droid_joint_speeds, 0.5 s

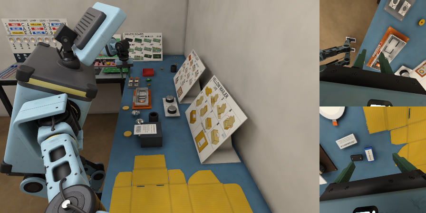R joints 123 83 -87 51 -96 98 -17, 374 -767 144, -1 0 -100, 27 96 0, 110. L joints 119 83 -80 124 -83 100 -49, 382 402 167, 1 0 -100, 100 -1 1, 38. Torso joints 404. Base. Camera 226 -803 700, 27 79 -55, 95 -32 1

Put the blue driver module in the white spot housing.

[-0.40, -0.06, -0.10, -0.08, 0.28, -0.41, -0.02, 0.53, 0.00, 0.00, 0.00, 0.00, 0.00, 0.00, 0.00, 0.66, 0.000, 0.000, 0.000, 0.000]
